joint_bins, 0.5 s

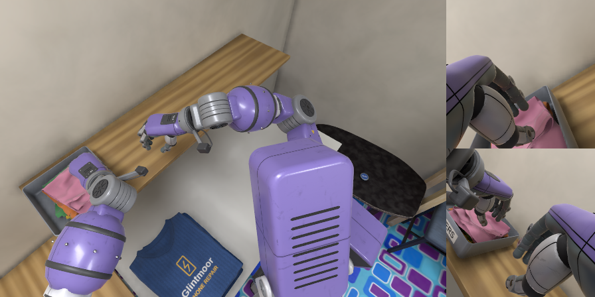R joints 131 41 -70 105 79 -68 37, 532 -39 1288, 28 20 -94, 78 52 35, 24, tips 15 27 124, 21 66 125, 4 67 125, -12 67 122. L joints 141 38 -100 101 51 -68 75, 640 112 1232, 46 2 -89, -89 -3 -46, 22, tips 15 -28 124, 21 -65 125, 4 -65 125, -13 -66 122. Torso joints 450. Base. Camera 157 121 1826, 36 -42 -83, -76 -65 0

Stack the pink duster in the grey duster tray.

123 138 134 128 141 132 107 64 128 128 128 128 128 128 128 128 128 128 128 128 116 121 125 128 106 125 146 59 128 128 128 128 128 128 128 128 128 128 128 128 128 128 128 128
